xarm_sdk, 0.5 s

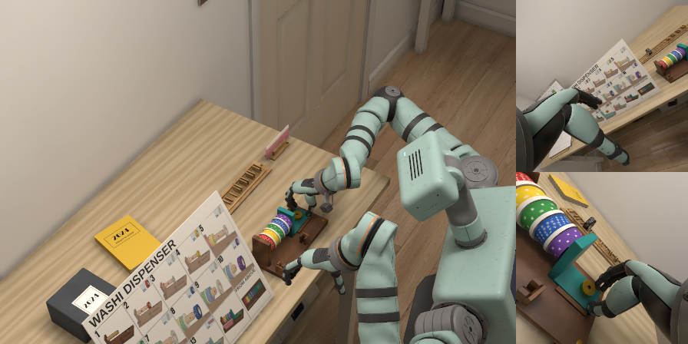R 554 -127 38, 6 -1 -100, 97 -25 6, 28, tips 13 19 105, 20 60 105, 5 59 105. L 403 298 317, 0 0 -100, -100 0 0, 81, tips 13 10 103, 18 -89 104, 3 -90 105. Base. Camera 183 1222 1533, 24 -67 -70, -95 -32 -1
right.set_servo_cartesian([554.1, -127.0, 37.8, 176.7, -0.3, 75.7])
right.set_gripper_position(292)
right.move_thumb(12.8, 19.4, 104.7)
right.move_index(20.2, 60.0, 105.3)
right.move_middle(5.3, 59.4, 105.4)
left.set_servo_cartesian([403.5, 298.5, 317.3, 180.0, -0.1, -90.0])
left.set_gripper_position(850)
left.move_thumb(12.7, 10.4, 103.3)
left.move_index(17.8, -89.1, 104.3)
left.move_middle(3.4, -89.5, 105.2)
base.move(0.0, 0.0, 0.0)

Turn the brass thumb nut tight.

right.set_servo_cartesian([561.3, -86.4, 36.4, 176.8, -0.1, 75.5])
right.set_gripper_position(289)
right.move_thumb(13.3, 19.7, 104.5)
right.move_index(19.4, 59.8, 105.1)
right.move_middle(5.4, 59.5, 105.4)
left.set_servo_cartesian([404.7, 300.3, 316.3, 179.8, -0.1, -89.9])
base.move(-0.3, -0.1, 0.0)
